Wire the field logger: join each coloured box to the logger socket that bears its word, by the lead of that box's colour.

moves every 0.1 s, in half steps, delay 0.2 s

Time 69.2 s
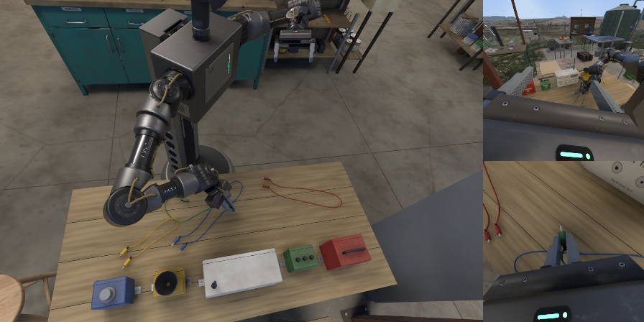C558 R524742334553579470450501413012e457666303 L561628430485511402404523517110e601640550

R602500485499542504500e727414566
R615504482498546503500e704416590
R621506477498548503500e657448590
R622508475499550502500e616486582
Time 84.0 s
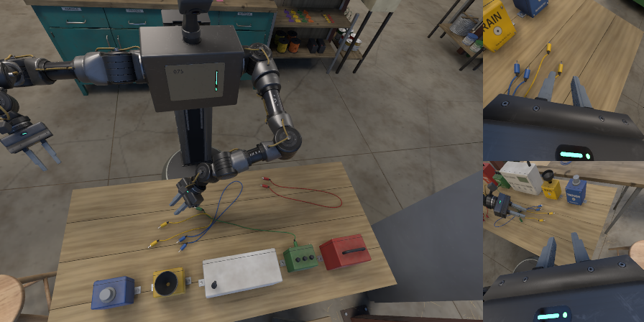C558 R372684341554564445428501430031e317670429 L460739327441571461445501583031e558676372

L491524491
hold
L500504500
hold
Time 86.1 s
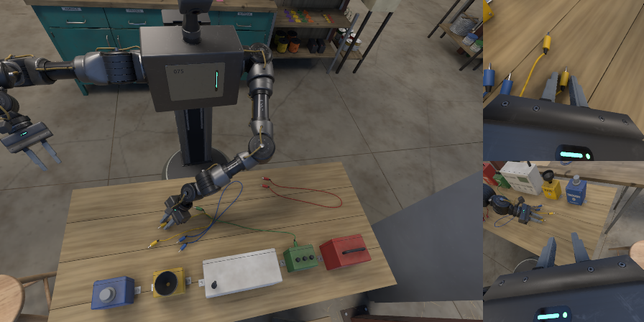C558 R372684341554564445428501430031e317670429 L450757318445573461442500581013e542686373

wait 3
L505484504
L511464505500502500500
L519440509500508500500
L525422516500512500500
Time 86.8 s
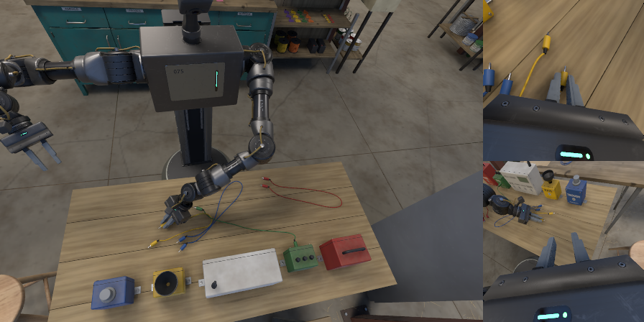C558 R372684341554564445428501430031e317670429 L451755319445573461442500581012e544684372

L537408527500516500500
L547402537500520500500
L555406550502522501500
L561418559502522501500e582434513
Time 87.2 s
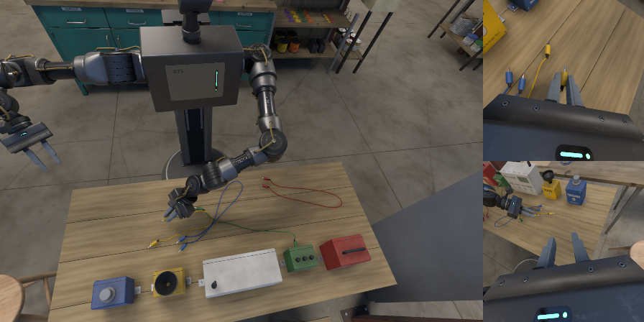C558 R372684341554564445428501430031e317670429 L457738323441573465450500586012e556671371

L569436572500522500500
L573456583501522498500
L572484592503522500500
L571514593502522501500
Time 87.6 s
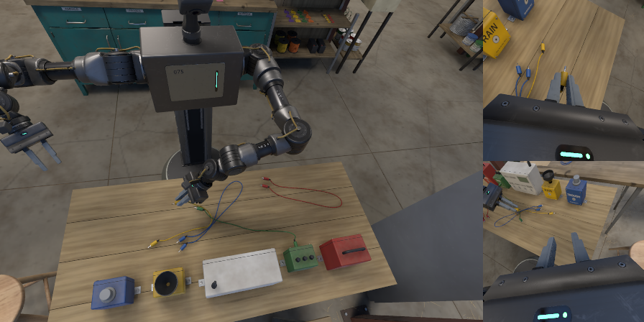C558 R372684341554564445428501430031e317670429 L470723336437573475463501593012e574660375

L561544589502522501500
L552570582500522500500
L537588571500522500500
L525600560501520498500
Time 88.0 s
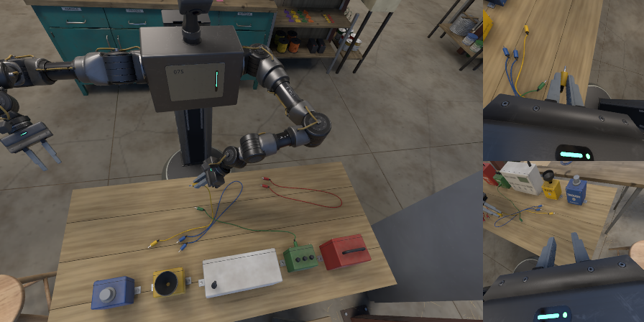C558 R372684341554564445428501430031e317670429 L484727355433573485478500598012e590666384

L515594543503518500500
L509586531500516500500e498550513
L503566520500510500500
L499550514500506500500
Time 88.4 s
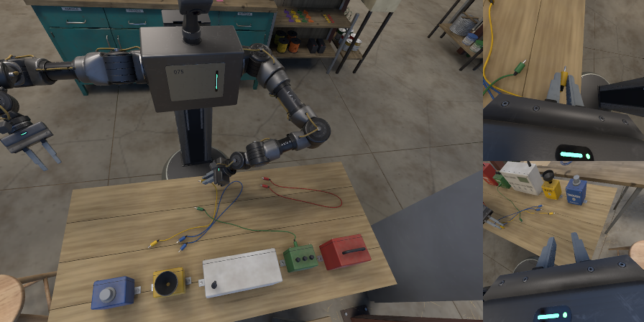C558 R372684341554564445428501430031e317670429 L489747366432573495492499600012e592679389

L500532507
L499522504
hold
hold
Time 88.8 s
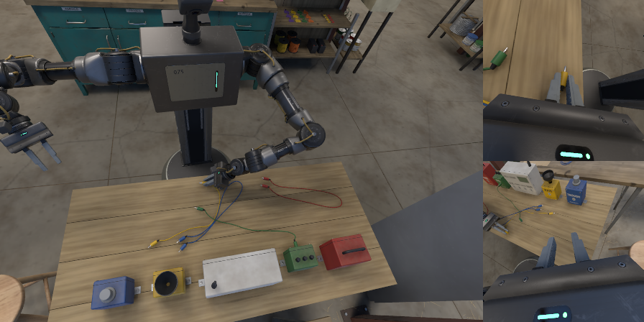C558 R372684341554564445428501430031e317670429 L489756369432573498496500600012e591684390

hold
hold
L500500500500500500519
hold
hold
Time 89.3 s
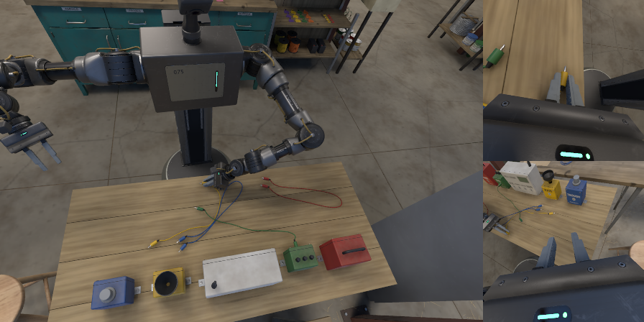C558 R372684341554564445428501430031e317670429 L488757369432573497496500600012e591684390

hold
L503496500
L505484496
L508468489500502500500
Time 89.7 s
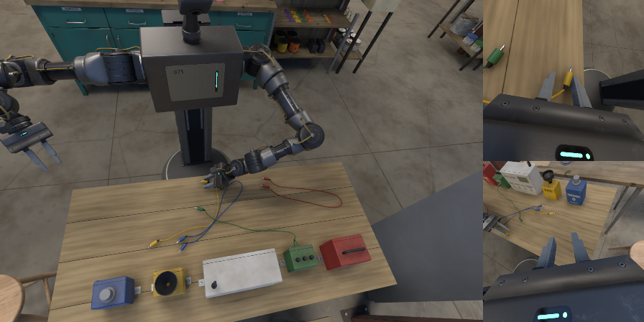C558 R372684341554564445428501430031e317670429 L488757369432573497496500600031e591684390

L511456468500510500500
L514450443500518500500
L516454417500524500500
L516464403500528497500
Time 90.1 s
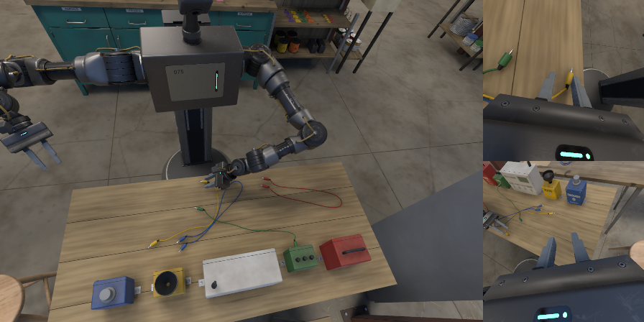C558 R372684341554564445428501430031e317670429 L490750365432573500501500600031e591676387

L513476401500528497500
L509488410500522500500
L503502428500518500500
L500510446498514499500
